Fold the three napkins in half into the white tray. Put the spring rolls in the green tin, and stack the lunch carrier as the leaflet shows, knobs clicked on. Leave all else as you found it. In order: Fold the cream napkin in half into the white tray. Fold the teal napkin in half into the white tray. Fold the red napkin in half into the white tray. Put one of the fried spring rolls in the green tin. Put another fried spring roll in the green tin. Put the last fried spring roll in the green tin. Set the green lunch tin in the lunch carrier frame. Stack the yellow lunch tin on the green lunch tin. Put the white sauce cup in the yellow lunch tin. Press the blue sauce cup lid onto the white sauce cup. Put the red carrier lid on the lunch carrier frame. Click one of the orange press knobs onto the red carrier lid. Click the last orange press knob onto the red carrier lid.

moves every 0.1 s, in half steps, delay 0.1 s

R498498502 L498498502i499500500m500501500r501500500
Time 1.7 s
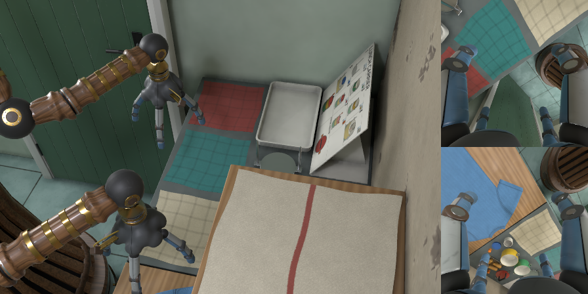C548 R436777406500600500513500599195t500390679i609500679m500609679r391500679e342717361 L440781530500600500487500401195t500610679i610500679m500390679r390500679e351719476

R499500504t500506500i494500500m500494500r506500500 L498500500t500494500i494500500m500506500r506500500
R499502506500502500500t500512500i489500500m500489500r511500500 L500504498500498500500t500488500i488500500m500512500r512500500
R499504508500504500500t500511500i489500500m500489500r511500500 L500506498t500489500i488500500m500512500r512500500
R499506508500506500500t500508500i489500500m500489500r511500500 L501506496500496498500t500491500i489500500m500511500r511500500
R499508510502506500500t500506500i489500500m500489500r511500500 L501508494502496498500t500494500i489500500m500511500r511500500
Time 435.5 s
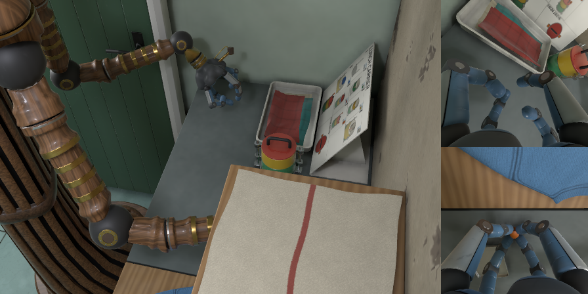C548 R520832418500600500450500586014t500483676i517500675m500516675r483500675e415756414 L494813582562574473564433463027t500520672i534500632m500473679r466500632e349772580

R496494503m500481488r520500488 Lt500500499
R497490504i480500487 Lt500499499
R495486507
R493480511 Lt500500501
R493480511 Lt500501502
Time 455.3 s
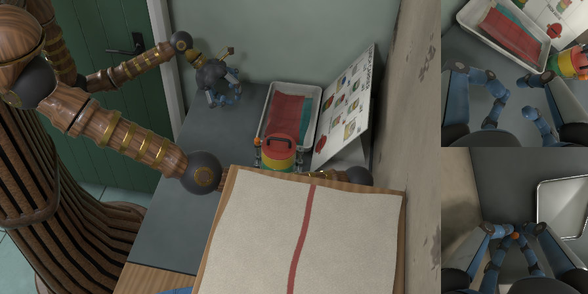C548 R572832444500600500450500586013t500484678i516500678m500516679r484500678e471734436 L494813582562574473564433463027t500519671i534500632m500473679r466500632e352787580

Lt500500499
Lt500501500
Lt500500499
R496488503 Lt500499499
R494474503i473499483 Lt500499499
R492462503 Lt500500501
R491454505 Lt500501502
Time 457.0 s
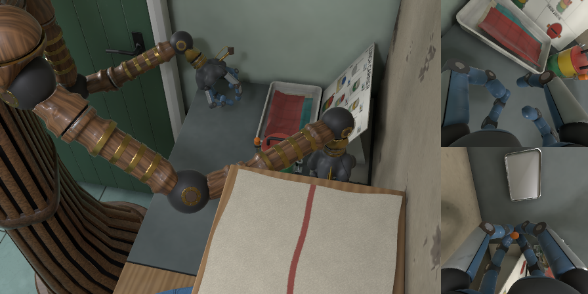C548 R560799469501600499450501587013t500484678i516500678m500516679r484500678e463742429 L494813582562574473564433463027t500520672i534500632m500473679r466500632e352787580

R460472592i474498483m501472482 Lt500501500
R460476594 Lt500500499
R463484590 Lt500499499
R471492585
R477496582 Lt500500501
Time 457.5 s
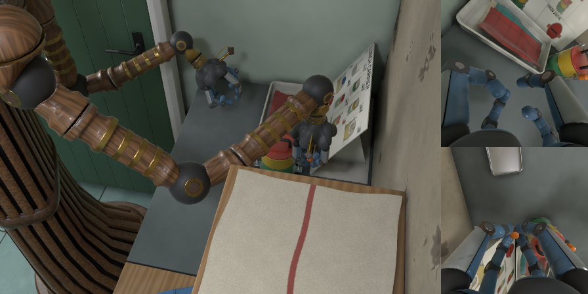C548 R550793493500600499450501586013t500484678i516499678m500516679r484500678e463746437 L494813582561574473564433463027t500519671i534500632m500473679r466500632e352787580

R480500581 Lt500501502
R485504571 Lt500501501
R489506556e512490529 Lt500500499
R493512537 Lt500500499
R497518521
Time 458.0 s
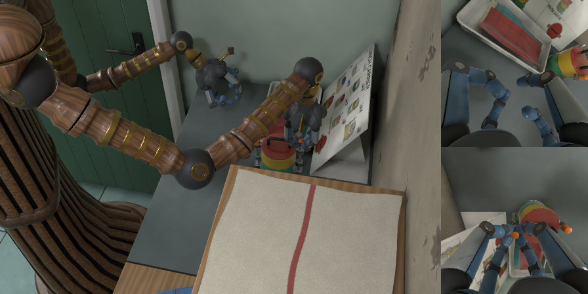C548 R546795512500600499450501586013t500484678i516499678m500516679r484500678e466745448 L494813582562574473564433463027t500520672i534500632m500473679r466500632e352787580

R497518510 Lt500499499
R497508504
Lt500500501
R498498498 Lt500501502
Lt500501501
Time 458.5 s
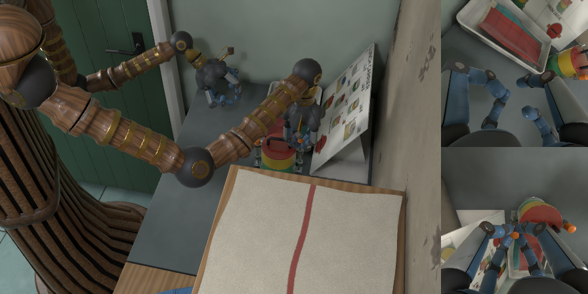C548 R546798514500600499450500586013t500484678i516499678m500516679r484500678e466745450 L494813582562574473564433463027t500519672i534500632m500473679r466500632e352787580

R498498500 Lt500500499
Lt500500499
R500498500
Lt500499499
Lt500499500
Lt500500501
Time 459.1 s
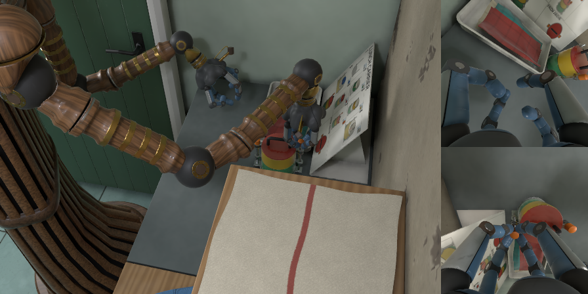C548 R546798514500600500450500586013t500484678i516499678m500516679r484500678e466745450 L494813582562574473564433463026t500519671i534500632m500473679r466500632e352787580

Lt500501502
R498500500 Lt500501501
R498504500 Lt500500499
R498506500 Lt500501500
R498508500 Lt500500499
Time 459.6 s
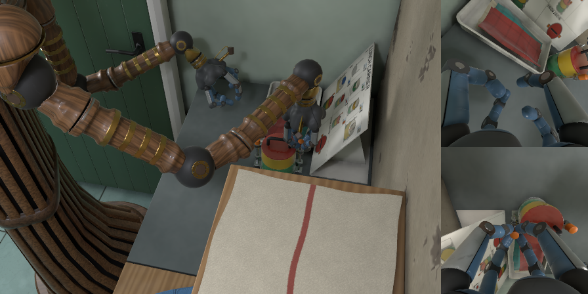C548 R546799514500600500450500586013t500484678i516499678m500516679r484500678e466745450 L494813582562574473564433463027t500520672i534500632m500473679r466500632e352787580

R498510500 Lt500499499
R498510500
R498508500 Lt500500501
R496508501 Lt500501502
R496506501 Lt500501501
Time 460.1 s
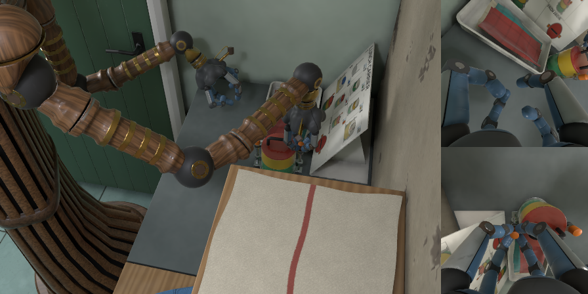C548 R547802514500600500450500586013t500484678i516499678m500516679r484500678e465746450 L494813582562574473564433463027t500519672i534500632m500473679r466500632e352787580

hold
Lt500501500
Lt500500499
hold
Lt500499499
R498504498
R498506498 Lt500501501
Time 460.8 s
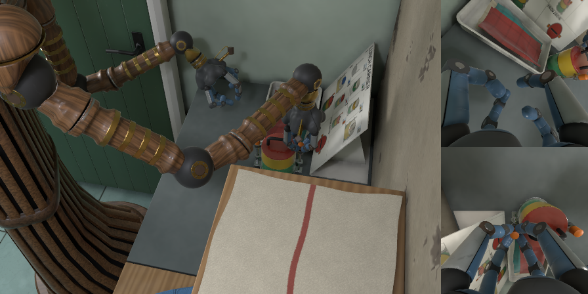C548 R547802514500600500450500586013t500484678i516499678m500516679r484500678e465746450 L494813582562574473564433463027t500520671i534500632m500473679r466500632e352787580

R496508499 Lt500500501
R496506501 Lt500499499
R498506500 Lt500500499
R498508498 Lt500500499
R498510498 Lt500499499
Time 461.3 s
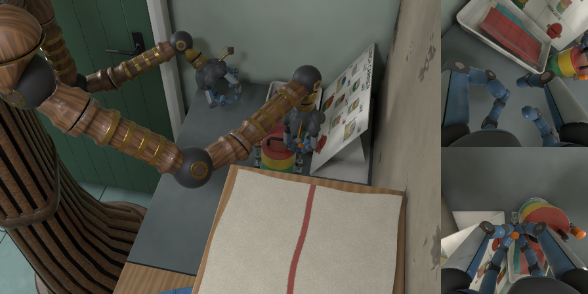C548 R547804514500600500450500586013t500484678i516499678m500516679r484500678e465747451 L494813582562574473564433463026t500519671i534500632m500473679r466500632e352787580

R498512498 Lt500499500
Lt500500501
Rt500519488m500473483r526500483 Lt500501502
Lt500501501
Lt500500499
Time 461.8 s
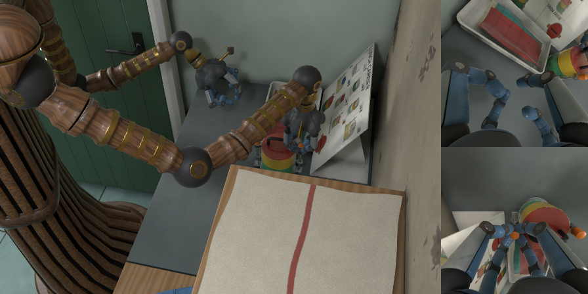C548 R547804514500600500450500586012t500484678i516499678m501516678r484500678e465747451 L494813582562574473564433463027t500519672i534500632m500473679r466500632e352787580

R496512499 Lt500501500
R496514499 Lt500500499
Lt500499499
R498516498 Lt500499499
R498518498 Lt500500501
Rt500518489i473501482m499472482 Lt500501502
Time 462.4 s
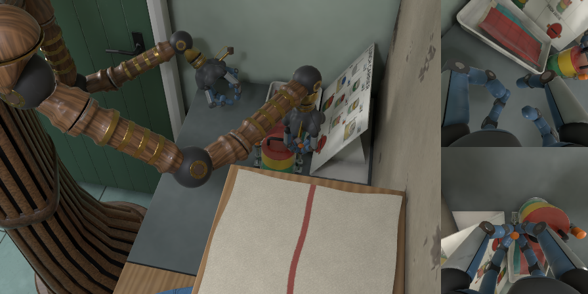C548 R547804514500600500450500586012t500484678i516499678m501516678r484499677e465747451 L494813582562574473564433463026t500519671i534500632m500473679r466500632e352787580

hold
Lt500500499
Lt500501500
Lt500500499
Lt500499499
Lt500499499
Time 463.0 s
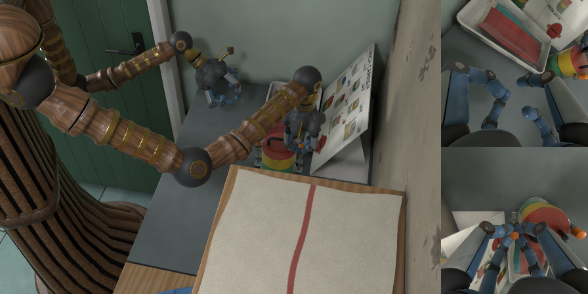C548 R547804514500600500450500586012t500484678i516499678m500515678r484499677e465747451 L494813582562574473564433463027t500520672i534500632m500473679r466500632e352787580

Lt500500501
Lt500501502
R496514499 Lt500501501
R496510499 Lt500500499
R496506499 Lt500501500
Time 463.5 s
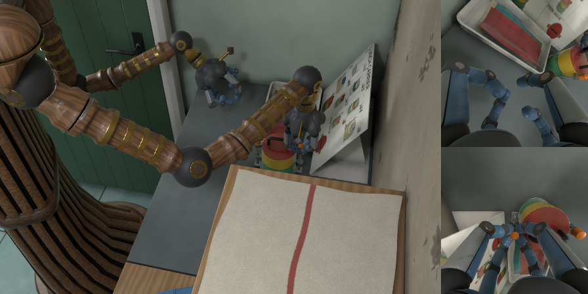C548 R547804514500600500450500586012t500484678i516499678m500515678r484499677e465747451 L494813582562574473564433463027t500520672i534500632m500473679r466500632e352787580

R496502499 Lt500500499
R496498499 Lt500499499
R496496499
R496494499 Lt500500501
R496492501 Lt500501502
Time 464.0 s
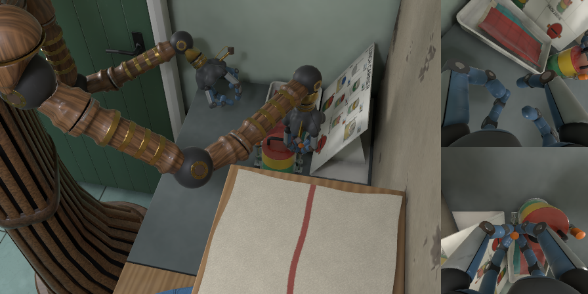C548 R547804514500600500450500586012t500484678i516500678m500516678r484499678e465747451 L494813582561574473564433463026t500519671i534500632m500473679r466500632e352787580

Lt500501501
Rm501471481r527501482 Lt500500499
R498496498 Lt500501500
Lt500500499
Lt500499499
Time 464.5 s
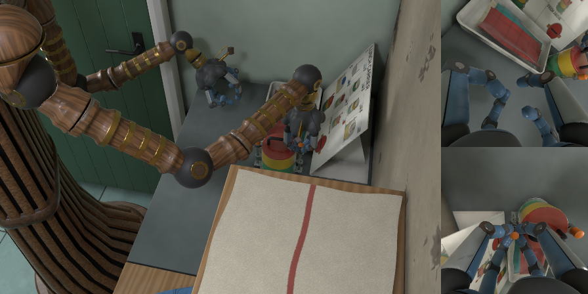C548 R547803514500600500450500586012t500484678i516500678m500516678r484499678e465747450 L494813582562574473564433463027t500520672i534500632m500473679r466500632e352787580

Rt500509495i486500492m501485491r514501492
Rt500499500i499500500m500499500r501500500 Lt500500501
Ri501500500m500501500r499500500 Lt500501502
Rt500499500i501500500m500501500r499500500 Lt500501501
Rt500499499i501500499m500501499r499500499 Lt500500499
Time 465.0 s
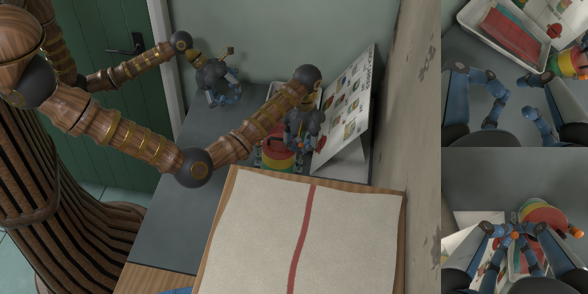C548 R547803514500600500450500586016t500482679i518500679m499518679r482499679e465747450 L494813582562574473564433463027t500520672i534500632m500473679r466500632e352787580

Rt500498499i502500499m500502499r498500499 Lt500500499
Rt500497499i503500499m500503499r497500499
Rt500498500i502500500 Lt500499499
Rm500502500
Rt500499501i501500501m500502501r499500501 Lt500500501
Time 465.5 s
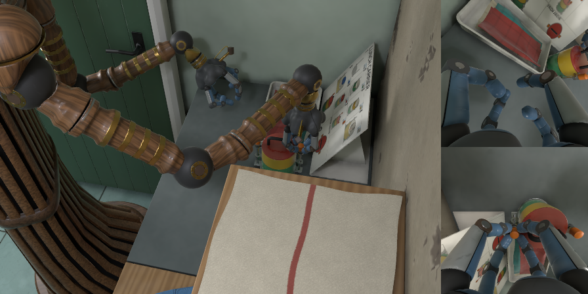C548 R547803514500600500450500586022t500479678i521500678m499521678r479499677e465747450 L494813582562574473564433463027t500520671i534500632m500473679r466500632e352787580

Rt500499501i501500501r499501501 Lt500501502
Lt500501501
Ri501500500 Lt500500499
Lt500500499
R498498502
Lt500499499
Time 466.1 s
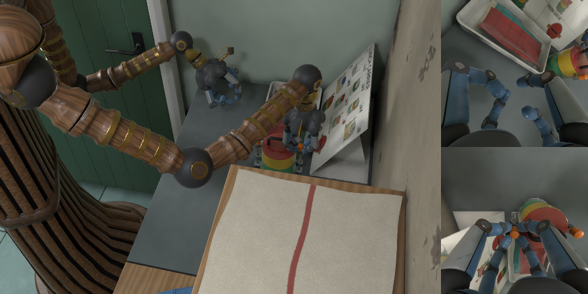C548 R547803514500600500450500586025t500478679i522500679m499522679r478500678e465747450 L494813582562574473564433463027t500520671i534500632m500473679r466500632e352787580

R498496502 Lt500499500
Lt500500501
Lt500501502
Lt500501501
Rt500505500i495500500m501495500r504500501 Lt500500499
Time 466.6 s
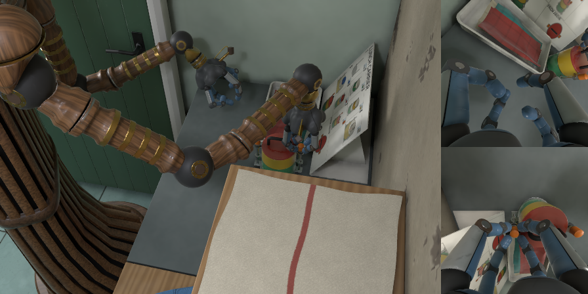C548 R547803515500600500450500586025t500478679i523500679m499522679r478500678e465746451 L494813582562574473564433463027t500520672i534500632m500473679r466500632e352787580

Lt500501500
Rt500505500i495500500m500494500r505500500 Lt500500499
Rt500500499i495500500m500494500r506500500 Lt500499499
Rt500499500i499500500m500499500r506500500
Rt500505498i493500496m500493496r506500496 Lt500500501
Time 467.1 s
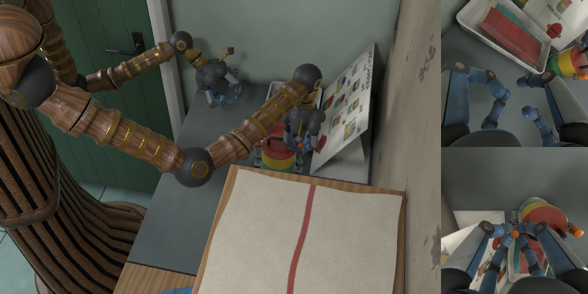C548 R547803515500600500450500586017t500481679i519500680m500518680r482500680e465746451 L494813582562574473564433463026t500519671i534500632m500473679r466500632e352787580

Rt500514493i483500489m500483489r517500489 Lt500501502
Rt500516491i478500486m500478486r520500486 Lt500501501
Rt500515492i479500488m500479488
Rm500480488
Lt500500499
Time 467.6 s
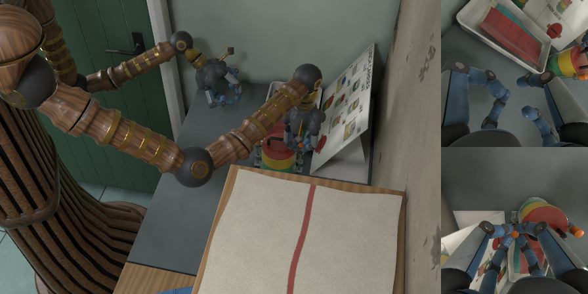C548 R547803515500600500450500586014t500483678i517500678m500516679r484500678e465746451 L494813582562574473564433463027t500520672i534500632m500473679r466500632e352787580

Rt500514492
Lt500499499
R498496500 Lt500500501
R498490500
R498484500
R498482498 Lt500500499
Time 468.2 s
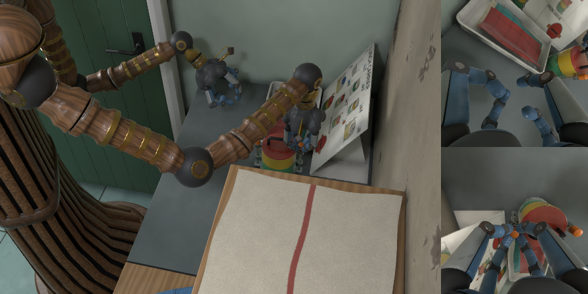C548 R547802515500600500450500586014t500483679i517500679m500516679r484500678e465746451 L494813582562574473564433463027t500520672i534500632m500473679r466500632e352787580

R498486498 Lt500501500
Lt500500499
R496496501 Lt500499499
hold
R498498500 Lt500500501
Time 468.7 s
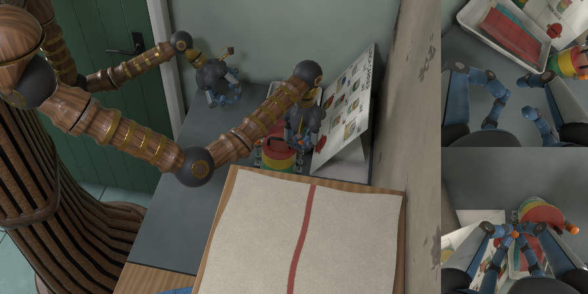C548 R547800514500600500450500586014t500483679i517500679m500517679r484500678e466746450 L494813582562574473564433463026t500519671i534500632m500473679r466500632e352787580

R498502500 Lt500501502
R498506500 Lt500501501
R498512500
R498512500
R496510501 Lt500500499
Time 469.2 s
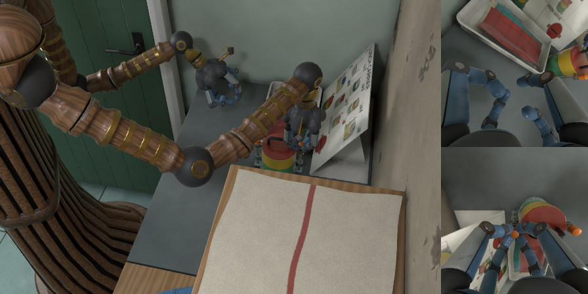C548 R547802514500600500450500586014t500483679i517500679m500516679r484500678e466746451 L494813582562574473564433463027t500520672i534500632m500473679r466500632e352787580

R496508501
R498508500 Lt500499499
R498508500 Lt500500501
R498512498t500516491i477500486m500477486r522499487
R498516498t500518490i474500484m500475484r524499485
